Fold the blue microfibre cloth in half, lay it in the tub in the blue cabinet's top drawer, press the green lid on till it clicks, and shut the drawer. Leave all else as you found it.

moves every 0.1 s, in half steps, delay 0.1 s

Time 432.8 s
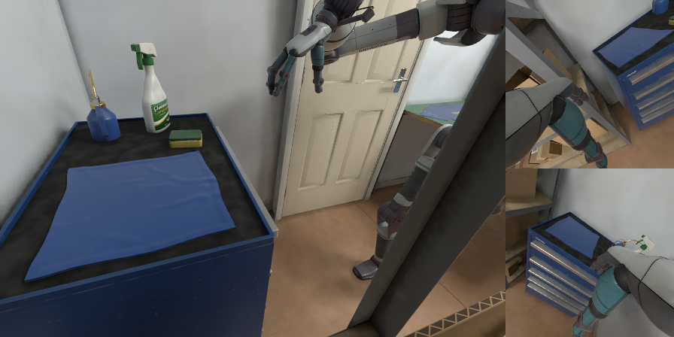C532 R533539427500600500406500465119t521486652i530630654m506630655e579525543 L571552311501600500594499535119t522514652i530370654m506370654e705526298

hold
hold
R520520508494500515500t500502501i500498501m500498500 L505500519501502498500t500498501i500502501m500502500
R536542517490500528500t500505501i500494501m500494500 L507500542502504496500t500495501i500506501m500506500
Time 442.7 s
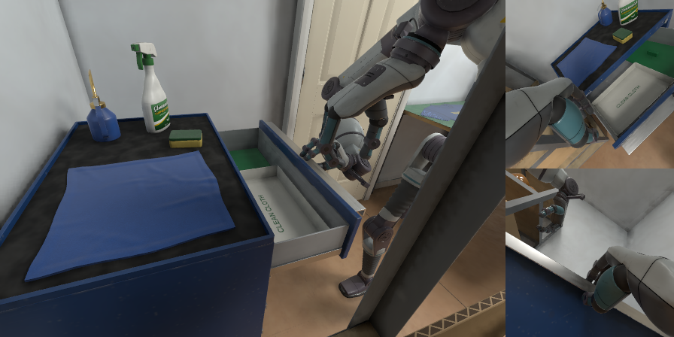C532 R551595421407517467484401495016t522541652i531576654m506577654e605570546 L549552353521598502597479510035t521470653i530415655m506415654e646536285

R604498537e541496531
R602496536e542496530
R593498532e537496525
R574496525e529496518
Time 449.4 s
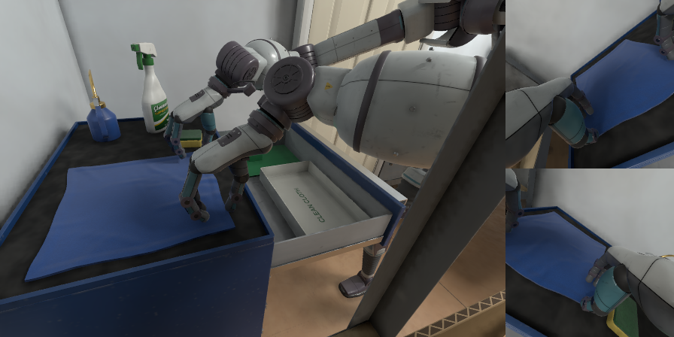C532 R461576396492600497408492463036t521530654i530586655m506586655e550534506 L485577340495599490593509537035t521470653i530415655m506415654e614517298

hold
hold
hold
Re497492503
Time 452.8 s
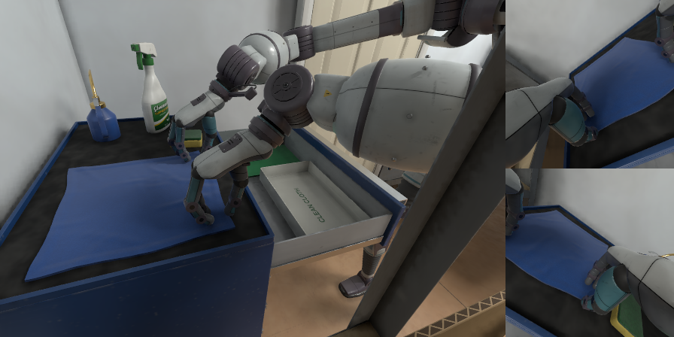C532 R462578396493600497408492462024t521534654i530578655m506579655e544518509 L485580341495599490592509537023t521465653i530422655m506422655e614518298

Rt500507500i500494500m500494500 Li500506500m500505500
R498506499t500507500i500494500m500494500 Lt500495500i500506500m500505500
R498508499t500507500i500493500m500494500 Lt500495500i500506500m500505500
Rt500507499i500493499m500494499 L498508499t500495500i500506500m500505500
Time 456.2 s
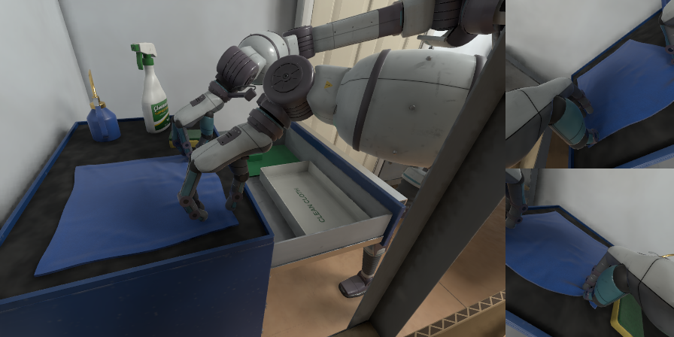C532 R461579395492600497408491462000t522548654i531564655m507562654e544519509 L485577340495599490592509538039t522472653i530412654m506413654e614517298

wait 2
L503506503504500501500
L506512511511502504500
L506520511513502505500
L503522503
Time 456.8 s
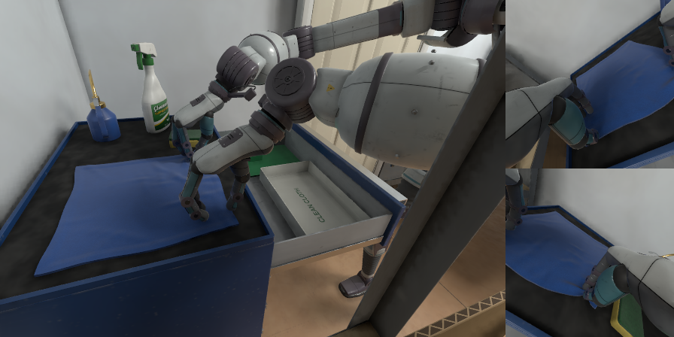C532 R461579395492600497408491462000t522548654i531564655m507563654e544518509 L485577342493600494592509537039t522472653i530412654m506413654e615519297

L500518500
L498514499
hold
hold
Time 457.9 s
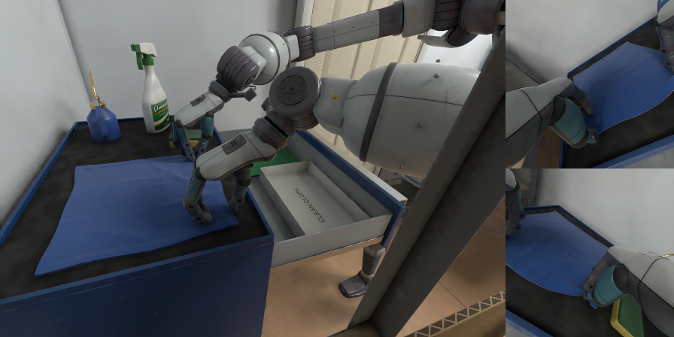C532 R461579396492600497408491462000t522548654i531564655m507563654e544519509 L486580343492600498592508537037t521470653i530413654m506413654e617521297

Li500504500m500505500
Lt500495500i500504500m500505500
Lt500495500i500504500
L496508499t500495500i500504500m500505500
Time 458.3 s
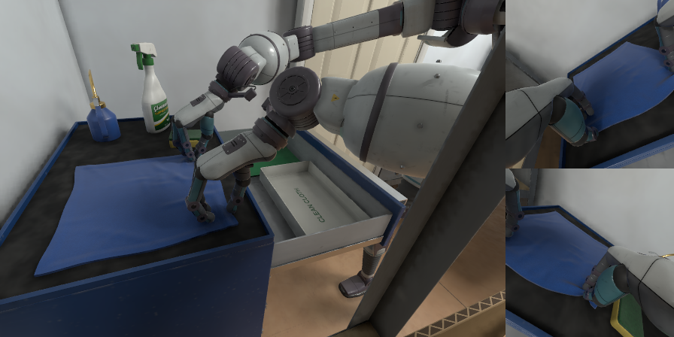C532 R461579396492600497408491462000t522548654i531564655m507563654e544519509 L486580343492600497592508537027t521466654i530418654m506419654e617521297

Lt500495500i500504500m500505500
Lt500495500i500504500m500505500
L499510497t500494500i500504500m500505500
Lt500494499i500505500m500505500
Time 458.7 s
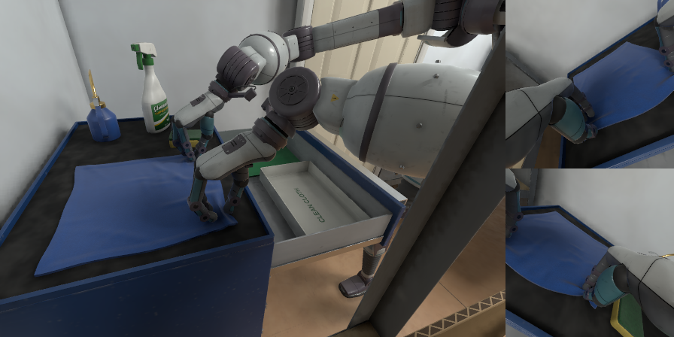C532 R461579396492600497408491462000t522548654i531564655m507563654e544519509 L486580343492600497592508537015t521460654i530424654m506426654e617521297

Lt500494499i500505500m500505500
Lt500494500i500505500m500505500
Lt500496500i500505500m500505500
L497510497t500496500i500505500m500505500
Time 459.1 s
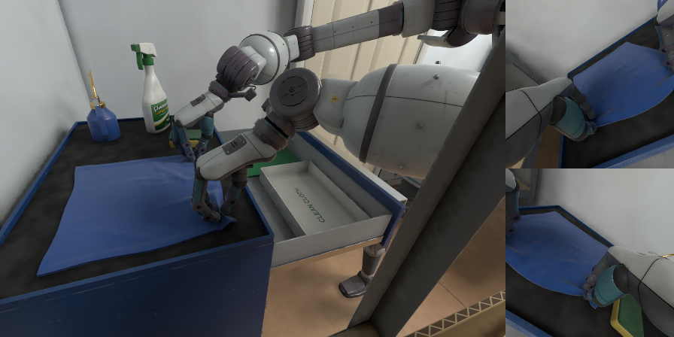C532 R461579396492600497408491462000t522548654i531564655m507563654e544519509 L486580343492600497592509537003t521454653i530430655m506432655e617521297

Lt500495500i500506500m500505500
Lt500495500i500506500m500506500
Lt500494499i500507499m500506499
Lt501491497i500507498m500504498
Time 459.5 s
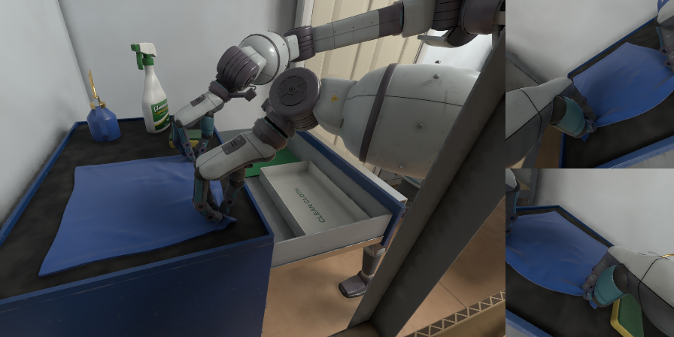C532 R461579396492600497408491462000t522548654i531564655m507563654e544519509 L486580343492600497592509537000t521453654i530433656m506435656e617521297

Lt502478493i499514495m501508496
Lt503467487i499521491m501512494
Lt504464484i499523489m501513493
L501510498
L501510498
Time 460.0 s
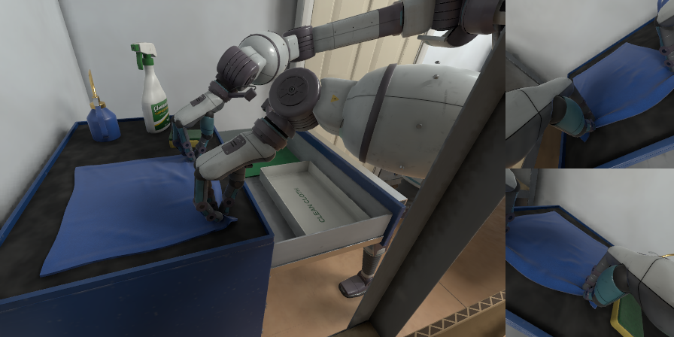C532 R461579396492600497408491462000t522548654i531564655m507563654e544519509 L486580343491600497592509537000t519452654i525435655m505436655e617521297

hold
hold
R490478498494500493500 L491478496493500495500t505465485
R478446496487500489500 L479444494487500490500
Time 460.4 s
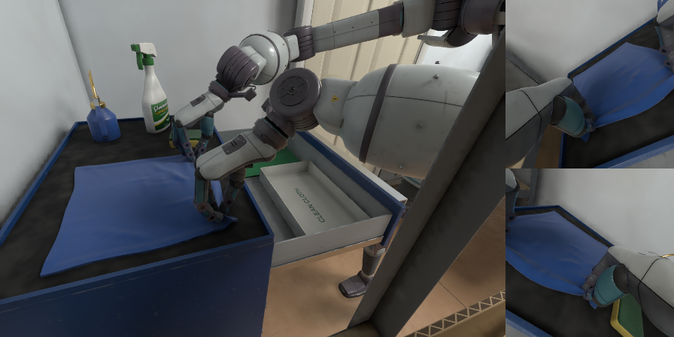C532 R461579395493600496408492462000t522548654i531564655m507563654e544519509 L486580343492600497592509537000t520452654i527434655m504436655e617521297

R462418492483500489500 L463418490483500489500
R456422487485500490500 L453420488485500490500e446438534
R445434481487500495500 L445432482486500492500e446444539
R437440475488500497500 L435436474488500497500e450452540
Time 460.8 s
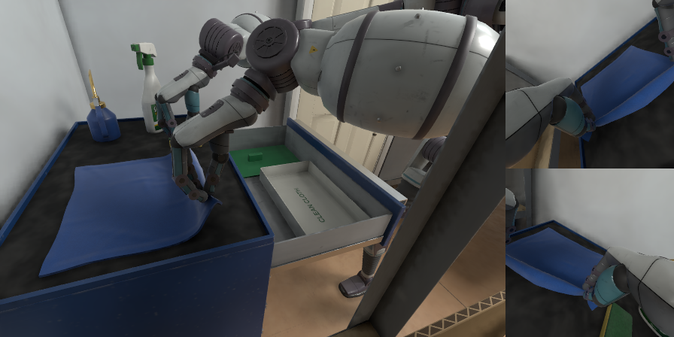C532 R452561392500599484407494463000t522548654i531564655m507562654e542512506 L476562339499599484593507536000t520451654i527434655m504436655e605508304

R429450472489502500500 L427450471490500498500e450462545
R424460468490502503500 L424460470491500501500e452468550
R422482469490504509500 L420482468489502511500e462486547
R420502468490504520500 L417502465488504519500e472502543
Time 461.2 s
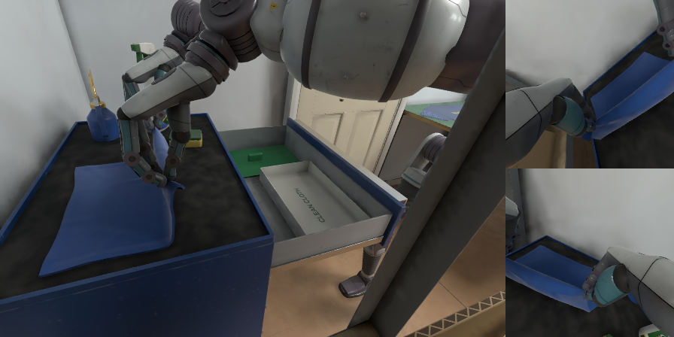C532 R438552386500598478407492464000t522548654i531564655m507562654e539509496 L462553333500598478593508536000t520451654i527434655m504436655e597502312

R424530470490506524500 L423532467489504523500e476520540
R426548469492506525500 L424546468490504524500
R432558471495506528500 L431558468495506528500
R440568472501504530500 L438568471500506532500
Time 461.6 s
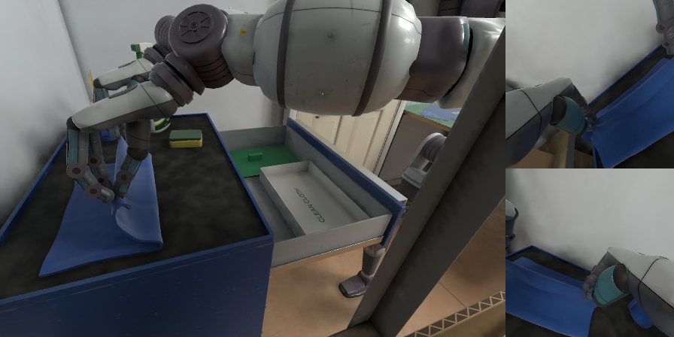C532 R421557380484595472408476468000t522548654i531564655m507563654e539511483 L445558327484595473592524532000t520451654i527434655m504436655e591504322

R449574476503504531500 L448576473500504532500
R458566477502504529500e516530433 L455570478502502529500
R467558485501504524500e516522438 L465558484501502524500
R474544490503504519500e516518444 L474546490501502520500
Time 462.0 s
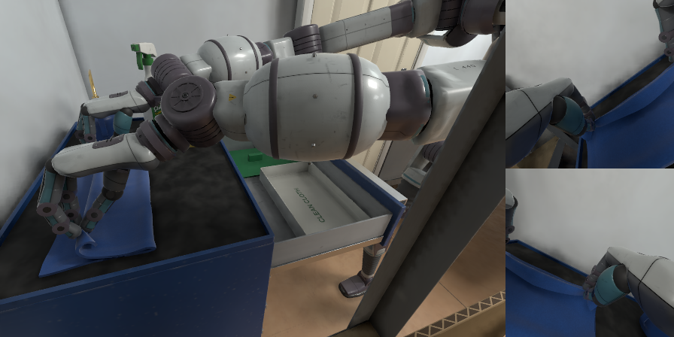C532 R410571375466590474414459470000t522548654i531564655m507563654e541517468 L433572321466590475586541531000t520451654i527434655m504436655e588513331

R487526495502502512500 L487528495
R497514497
hold
hold
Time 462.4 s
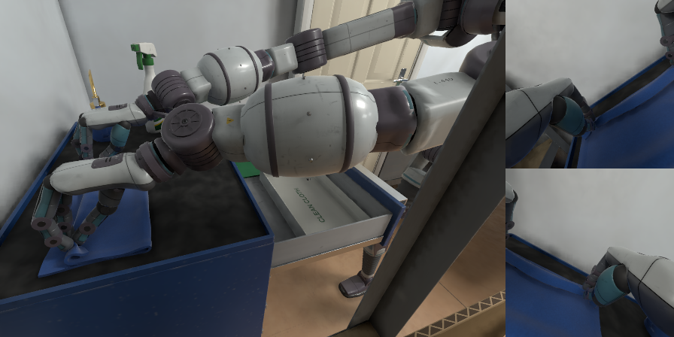C532 R407574374460588475417453470000t522548654i531564655m507563654e543520461 L430575321459588475583547530000t520451654i527434655m504436655e587517336

hold
L500506500
R501504498 L500504500
R501506498
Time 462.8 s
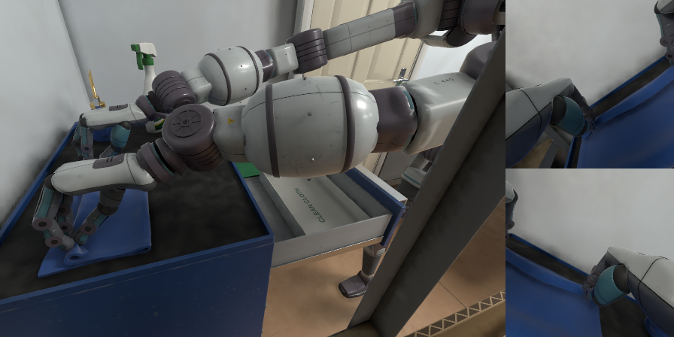C532 R407575374460588475417454470000t522548654i531564655m507563654e543520461 L430576321459588475583547530000t520451654i527434655m504436655e587517336

L502504501
R500504500
R500502500
hold
hold
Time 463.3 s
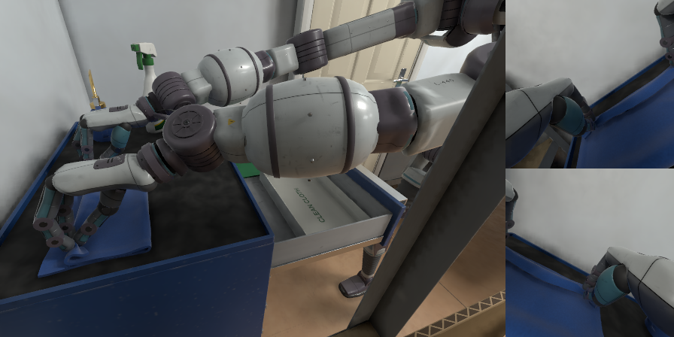C532 R407576374460588475417454470000t522548654i531564655m507563654e543520460 L430576321459588475583547530000t520451654i527434655m504436655e587517336

R500500500t504533486i498477490 Lt505466485m503512494
R500498500t502521491i498488494m499499497 L500500500t504479491i502513494m502503496
Rt501498498i500508500m499513500 L500498500t502503498i502492500m501487500
R500498500t500481500i500516499m499524501 L500496500t501519499i501481500m500479499
R500498500t501478500i500521500m500520500 Lt500524500i500478499
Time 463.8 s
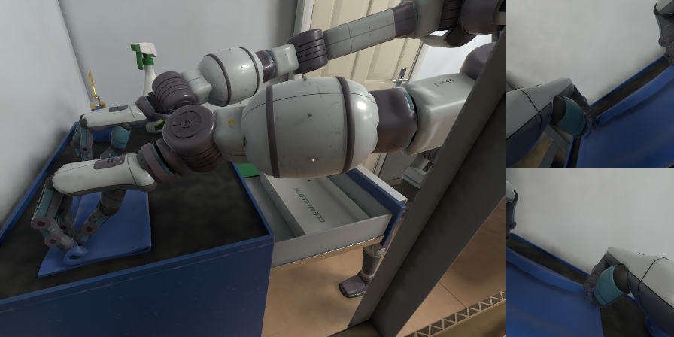C532 R407575374460588475417454470000t521548653i529567655m506566653e543520461 L430576321459588475583547530000t522451653i530432655m506433654e587517336

R502492501t500481501i500520499m500514500 L502494501m500486500
R507474505497500492500t500490500i500510500 L507476505497500492500t499508500i500493499m500494500
R515458510496498483500t500494500 L515460510496500483500i500499500
R532456517501496477500t500498500 L531460521501500477500e506462468
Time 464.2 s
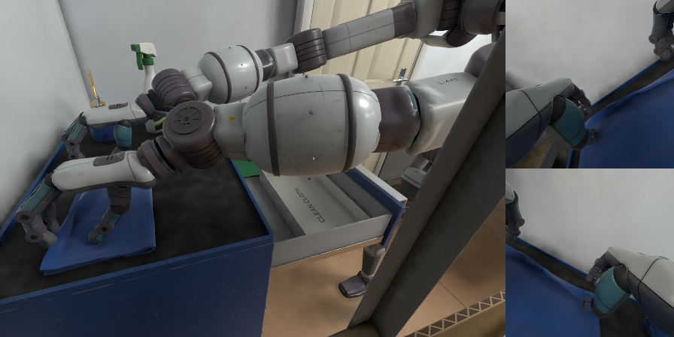C532 R408573374461589475416455471041t521527653i530589654m506588654e542520463 L431574321461589474584545530041t522473653i530411654m506412654e588516334

R552476521507496472500t500501500i500499500 L552480527507498471500e513470462
R566496524510496470500t500503501 L565498532511496468500t500499500e517484457
R568506523513494468500 L568504534513496468500e518492460
R559516519518496475500 L558514527515496474500e515498472
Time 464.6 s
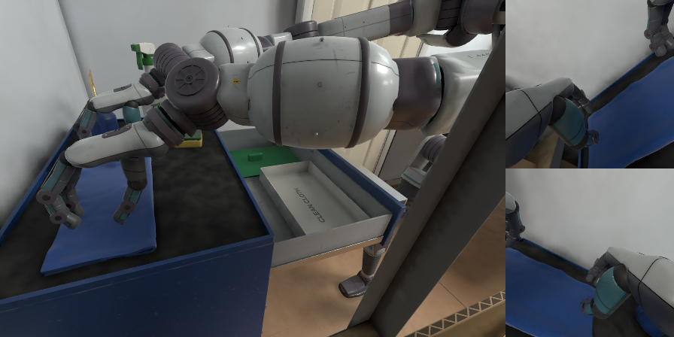C532 R418567378478595476410471468042t521526653i530588655m506589654e540515475 L441569326479595476590528532041t521473653i530412654m506412654e590511326

R544520513522496483500t500501500 L544522520516498481500e512502485
R528532505523498490500 L524534510518498488500e505512498
R512536498524500494500 L508538501516498493500
R502528494516500498500 L500528500510500496500
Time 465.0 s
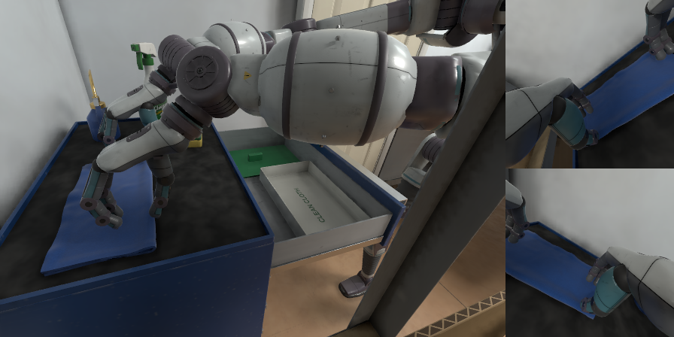C532 R429572382491599490408488463040t522528654i530588655m506589654e539513478 L452573331492599486593512536040t521472653i530412654m506412654e593511322

hold
hold
R503500503
L502502501
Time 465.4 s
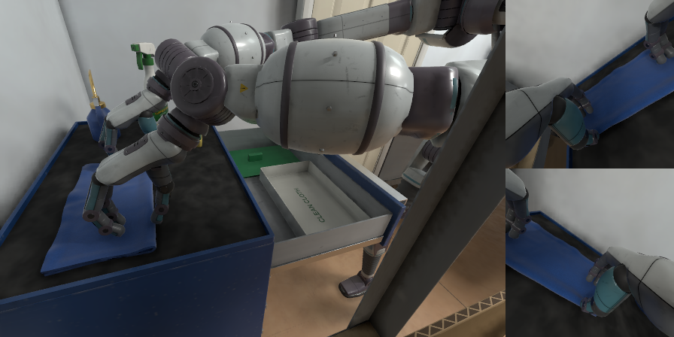C532 R428575381492600496408491463040t522528654i530588655m506589654e539513474 L452577331494599491593509536040t521472653i530412654m506412654e593513322

hold
R499500497
hold
R500498500
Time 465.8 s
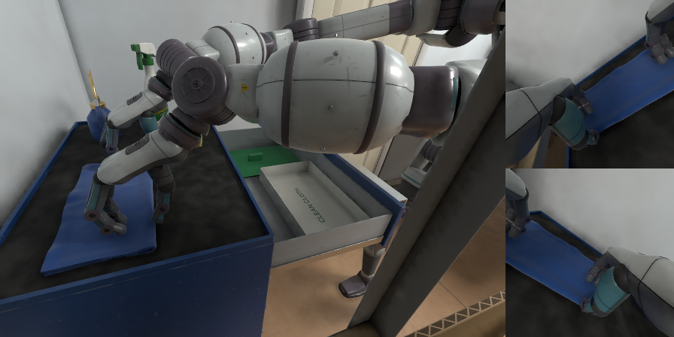C532 R429575381492600497408491463040t522528654i530588655m506589654e539513474 L452577331495599491593508536040t521472653i530412654m506412654e593513323

hold
hold
hold
R505508498 L500506494
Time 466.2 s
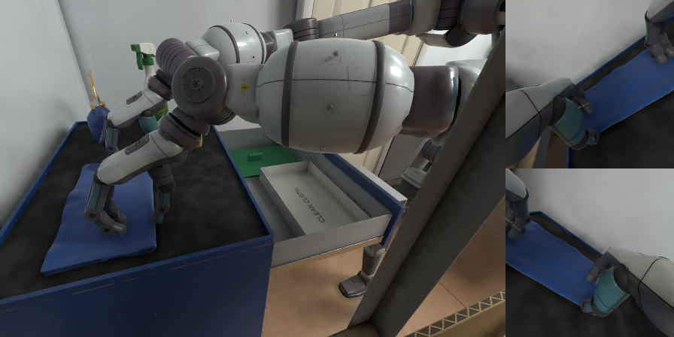C532 R429575382492600496408491463040t522528654i530588655m506589654e539513474 L452577331494599491593509536040t521472653i530412654m506412654e593513323

R514516493502502501500 L501512486500502500500
R516520491502504501500 L502516484
R509514493 L502512490
R503506499 L499506497
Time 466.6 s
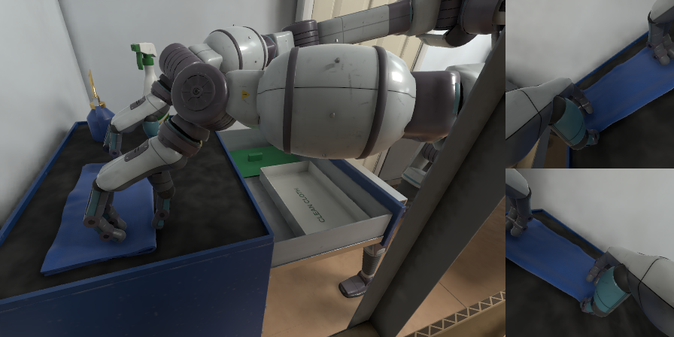C532 R431578380492600497407491464040t522528654i530588655m506589654e540515474 L452579328495599491593508535040t521472653i530412654m506412654e593514322

R500506500 L498506499
R500510500 L500510500
R500510500 L500508500
Rt500499500m500500501 L498510499
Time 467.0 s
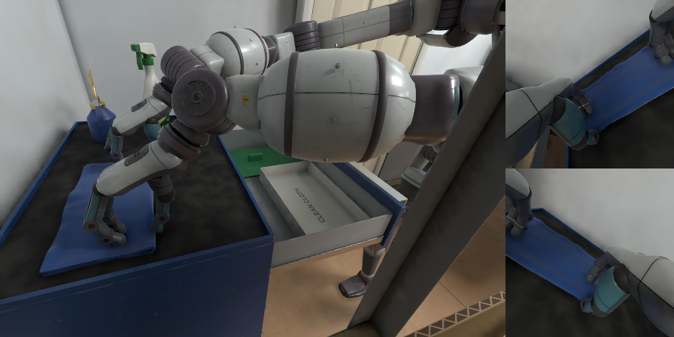C532 R431578380492600497407491464040t521529653i530588655m506589654e540515473 L452580328494599491593509535040t521472653i530412654m506412654e593515323

Lt501501501
Rt500498500m500499501
Rt500497500i501500500 Lt501498500i500502500m500502500
Lt501494499i500504499m500503499
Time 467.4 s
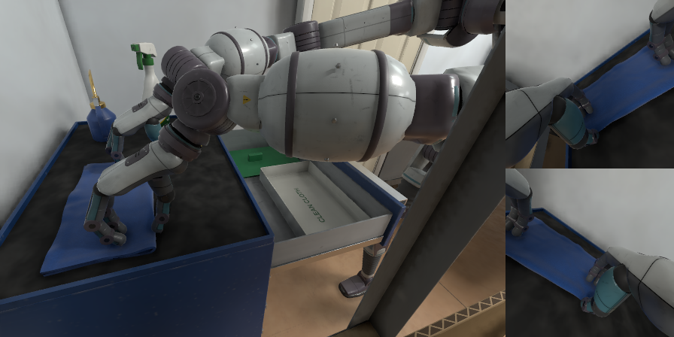C532 R432578380492600497407491464039t521529653i530588655m506588655e540515473 L452580328495599491593508535039t521471653i530412654m506412654e593514323

Rt500502500i500496500m500496499 Lt502488498i500509499m500505499
Rt500503500i500495500m500494499 L496506499t503477495i500515497m501508498
Ri500495500 Lt503472491i500517495m501510497
R496506500t501503500i500495500m500495500 Lt502478493i500516496m500510498
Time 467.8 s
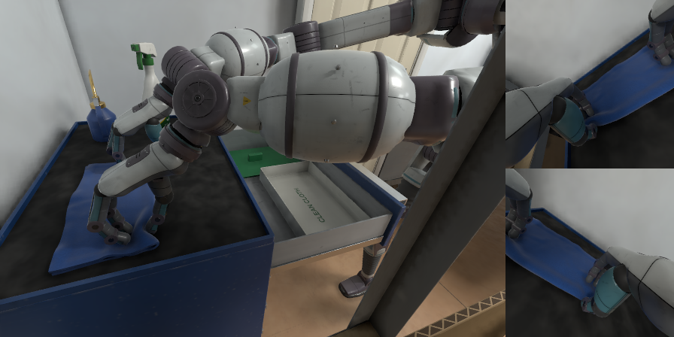C532 R432578380492600497407491464034t521530653i530585655m506584654e540515473 L452580329495599491593508535014t523455650i530423653m506419653e593515323

Rt501504500i500495500m500496500 Lt501486495i500512497m500507499
Ri500495500m500496500 L499502497t501486495i500513496m500505499
Rt500504500i500494500m500495500 L499504497t502484495i499514496m500506499
Rt500504500i500494500 L498506499t502483494i499515495m500506499
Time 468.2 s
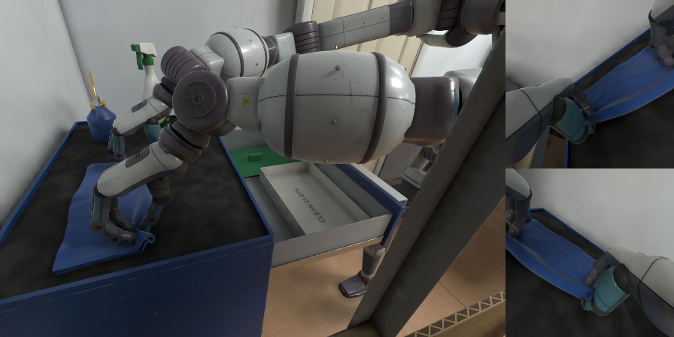C532 R431578380492600497407491464027t521533653i530580655m506580654e540515474 L452580328494599491593509535004t523450649i530425653m506425652e593515323

Rt500504500i500494499m500496500 Li499516495m500506499
Rt500504500i500493499m500495500 Lt502482493i500517494m500507498
R497508501t500504500i500494500 L499508497t502481493
R497510501t500504500m500496500 Li500518494m501507498
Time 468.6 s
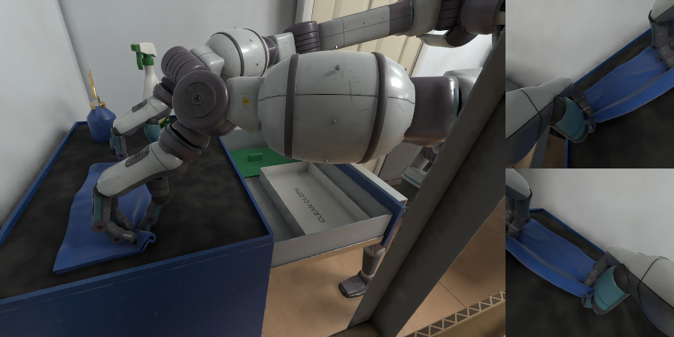C532 R431578380491600497407491464016t522537653i530573655m506574654e540515474 L452580328494599491593509535003t523450650i530426653m506428652e593515323

Rt500505500i500495500m500496500 Lt502480492
Rt499505500i500493499m500496500 Li499519494m501508498
Rt499506500i500493499m500495500 Lt502479491i499519493m500508497
Rt500507499i500498499m500495500 L500510500t502478491
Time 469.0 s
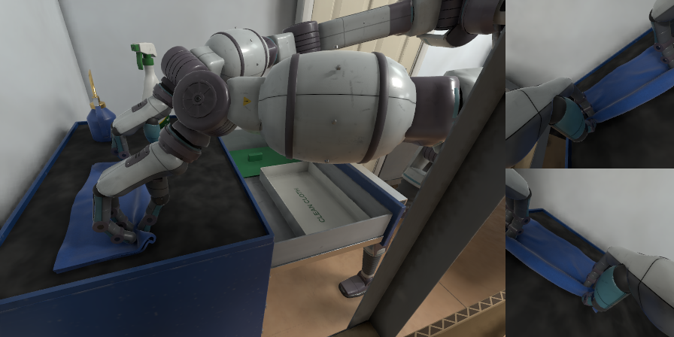C532 R431578380491600497407491464009t522540654i530569655m506570654e540515473 L452580328494599491593509535002t523450650i530427654m506429653e593515323

Rt500503499m500495500 Li499519493m500508497
Rt500504499i500497499m500499500
Rt501515496i499489497m500497498 L498510499t502477491
Rt502527491i499482493m501493496 Li499520492m500508496
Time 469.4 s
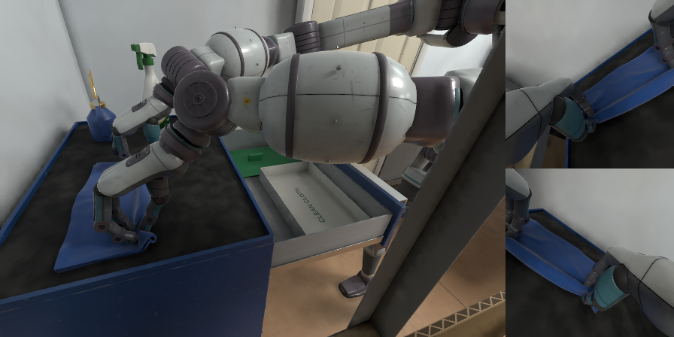C532 R431578380491600497407491464006t522541654i530568655m506568655e540515473 L452580328494599491593509535002t523450651i530427654m506429654e593515323

Rt503535486i499477490m501490495 Lm500509496
R497510501 L498508499t502476490i499521492
Lm501509496
Lt503476490
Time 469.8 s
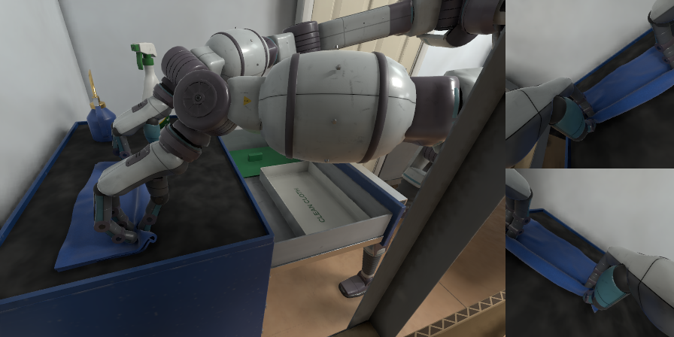C532 R432578380491600497407491464003t520543653i526567655m506567654e540515473 L452580329494599491593509535002t522450651i529427654m505430654e593515323

Rm500491496
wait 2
R496472505494500489500 L498472499497500490500
R497436507485500479500 L500436500494498483500
R504406512483500478500 L508404507492498482500m501509496
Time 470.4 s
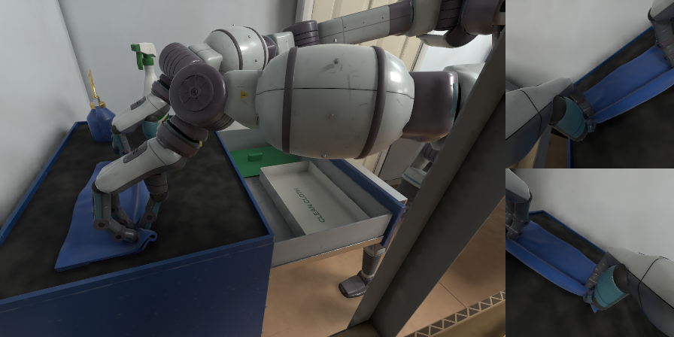C532 R432575380496600494407494464003t520543653i525567655m505566654e540515474 L452577328498599489593506535001t522450651i529427655m506430654e592514323

R523406518487498480500m501491496 L524402516494498483500
R539414520493498484500i503477491e493466545 L540410518495498485500i500521492e501450481
R544416520496500488500e492466553 L546414518496500488500e510452470
R549422522496500488500t505534486i501477490e497472557 L549420522498500488500t503475489e514458465
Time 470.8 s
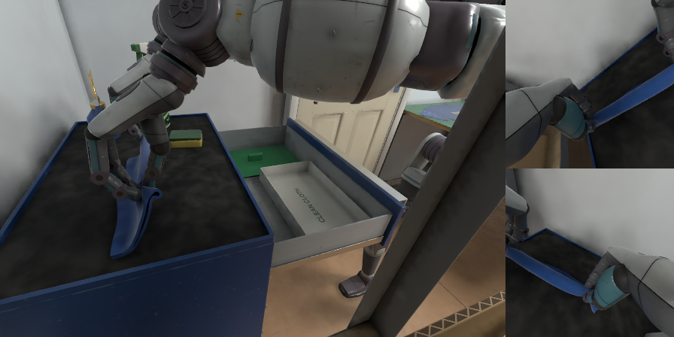C532 R439553383508599485407503464002t522543654i531566655m505565653e538506484 L459553331509598484593498537001t522451651i530427655m506430654e591500320

R556436527496498488500t503535486m501491496e499482562 L556432527498498488500m500509496
R568454535498498493500 L568454535501500492500
R581470545503500497500 L577470544t503474489
R592488551 L585492546503502497500i499521491m501509496
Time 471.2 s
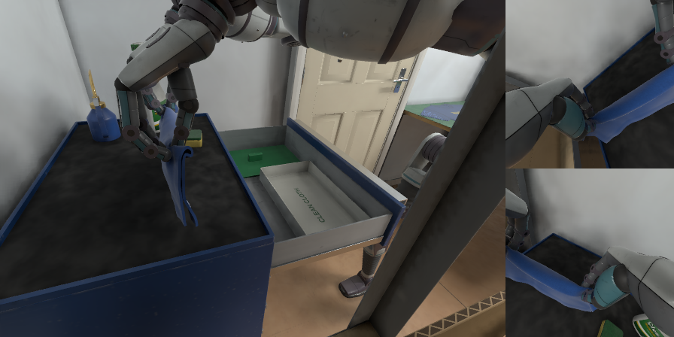C532 R450542389512598484407506464001t524543654i534565655m505564653e538503495 L471542337512598484593495537001t522451651i530428655m505431654e595496313

R592496549503502499500e519502589 L586498549505502498500e540512453
R590500551504502500500 L585502546507502498500e541510456
R592504549505500498500 L585506546e539512462
R592508549505500498500 L585512546505502498500e537516467
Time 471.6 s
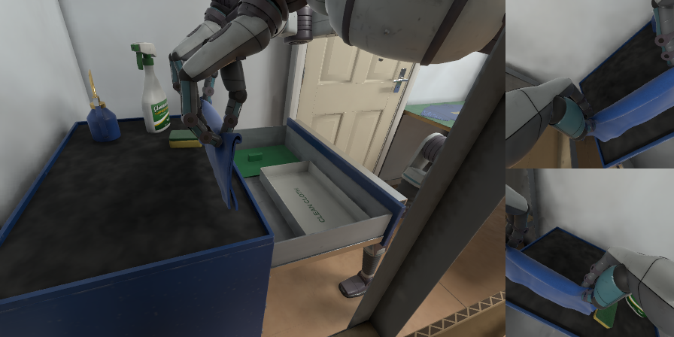C532 R470541399510599486406505465001t524543654i534565655m505564653e542504514 L489541346511598486594495535001t522451651i528428654m506431654e604498302

R589514548505500498500 L582518548505502498500e535520471
R580534542507500498500 L576536541506500500500e537530472
R573560533508500501500 L571562532508500501500e541542473
R565580526508500501500 L564582523511500500500e543552474
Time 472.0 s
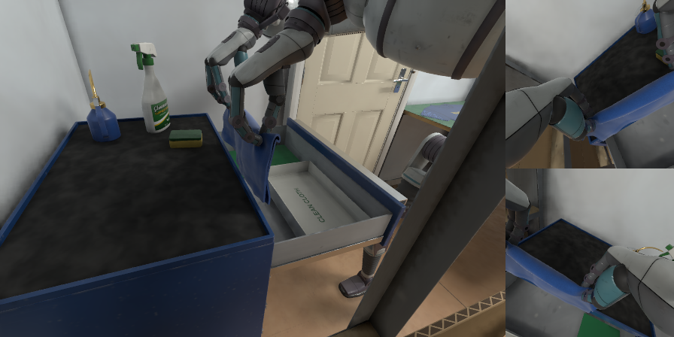C532 R488546408510599490406506466001t524543654i534565655m505564653e548505529 L506546355509599489594495534001t522451652i528428654m506431654e612502295

R557582518508500501500 L555584519510500502500e543550478
R554588517510500502500 L554590517508500501500e543552483
R554588517510500502500 L553588519507500503500e545552483
R555586519508500501500 L555588519509500504500e547550484
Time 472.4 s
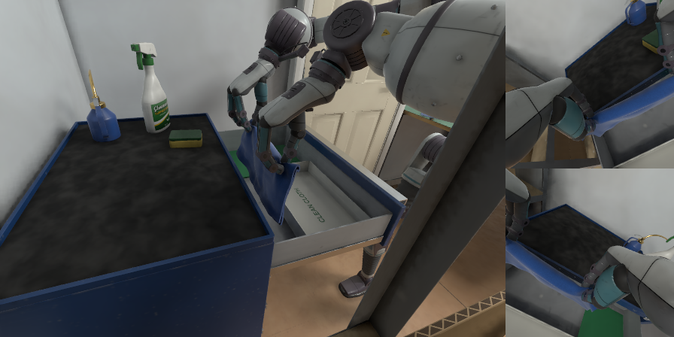C532 R500564412507600496406505467001t524543654i534565655m505564653e552511535 L518564360507600495594495534001t522451652i528428654m506431654e622513290

R557586520508498501500 L557588518510500502500e549550485
R560578522508498501500 L561580520508500501500e547544489
R568572523507500498500 L567574522505500498500e542540491
R576564526504500495500 L573566527504500495500e537534493
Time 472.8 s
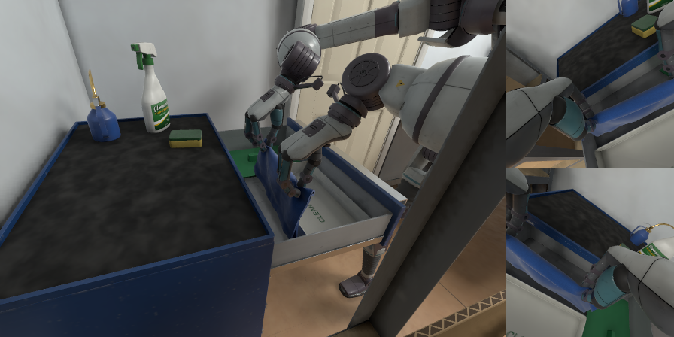C532 R512581417506600502406506467001t524543654i534565655m505564653e556517538 L531581364506600501594494533001t522451652i528428654m506431654e631523287

R579560529503500493500 L579562529505500493500e535530494
R578556531503500493500 L579556529503500493500
R579560529503500493500 L576560530504500491500
R573568527504500491500 L573568527504500491500
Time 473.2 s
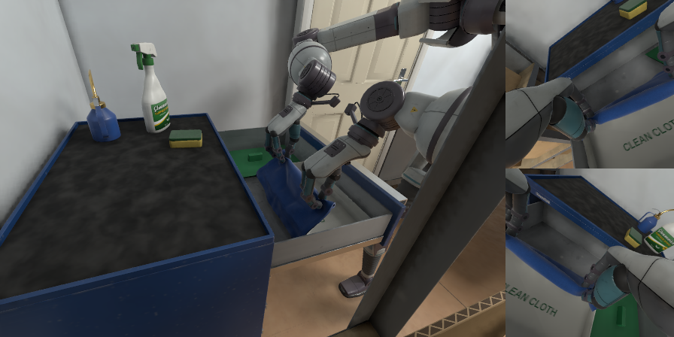C532 R529594423510599504406511467001t524543654i534564655m505564653e561522543 L547594370510599503594490533001t522451652i528428654m506431654e639530285

R565570526504498491500 L567572522504500491500e527530502
R562572522504500489500 L562574522502500490500e524528505
R557570520504500491500 L556570522502500490500e521530506
R545558516503500493500t502536485 L546560518503500493500e519526505
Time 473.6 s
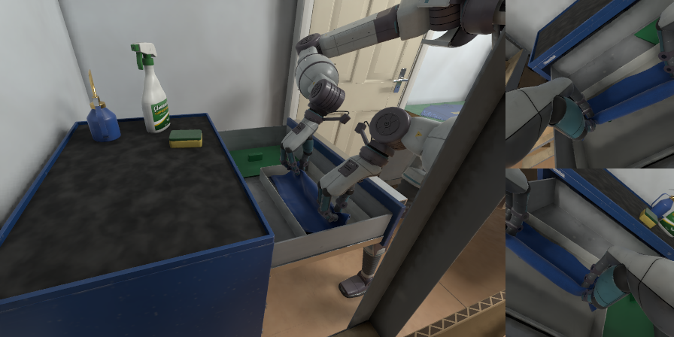C532 R543608428517598506407518468001t524543654i534564655m505563653e566528547 L562609375516599505593483533001t522451652i528428654m506431654e645537286

R535546514502500494500 L534546511502500494500
R519522505 L517522507501500496500
hold
hold
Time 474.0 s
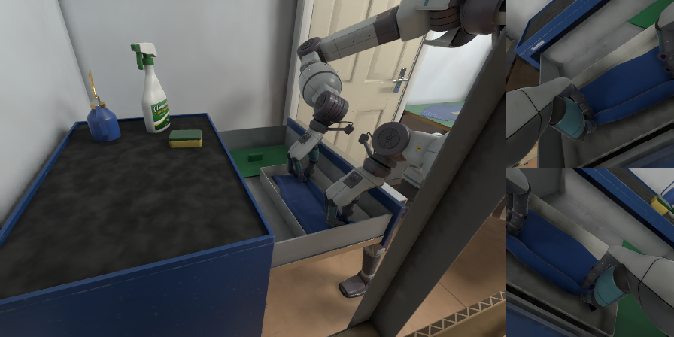C532 R550616430519598507407521468001t524543654i534564655m505563653e569531548 L568616377520598507592479533001t522451652i528428654m506432654e648542287

Li501521492
hold
hold
L501498498
R499500502 L501496498t503472488m501509496
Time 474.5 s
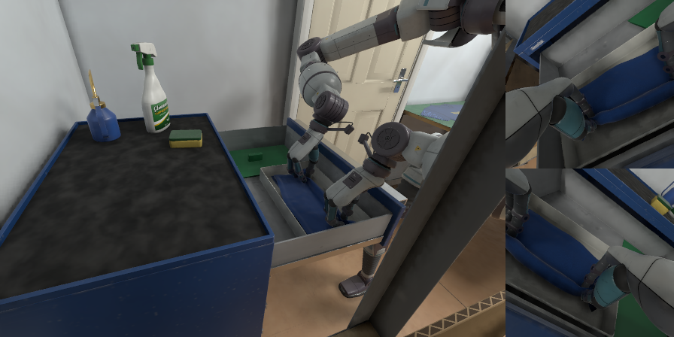C532 R550616430519598507408521468001t524543654i534564655m505563653e569531548 L568616377520598507592479533001t522452652i529428655m506432654e648541287

L500496500
hold
R502500501 Li500521491
hold
Rt501535486i494480491 Lt503473489i500521492m500508496
